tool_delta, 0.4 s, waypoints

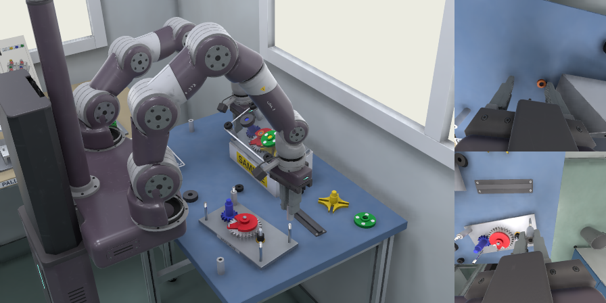R 115 867 1103, 1 100 0, 65 0 -76, 17. L 14 974 1635, 1 100 0, 51 0 -86, 65. Base. Camera 998, -2 54 84, 100 4 0

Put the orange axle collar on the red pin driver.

R500499506500500500483 L500500500500500500508 B500500500
